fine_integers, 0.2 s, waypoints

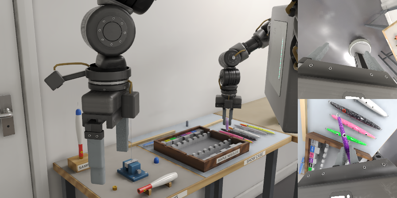R 232 -560 91, 0 0 -100, -100 -1 0, 14. L 436 410 337, 0 0 -100, 0 -100 0, 110. Camera 265 880 571, 21 -94 -26, -98 -22 0
23162,-55987,9104,22251,-22134,-18,1377,43583,41014,33741,-31411,-1,1,11000

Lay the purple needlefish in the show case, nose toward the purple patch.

27128,-51153,9090,26875,-16207,-8,0,43623,41008,33727,-31417,-106,5,11000
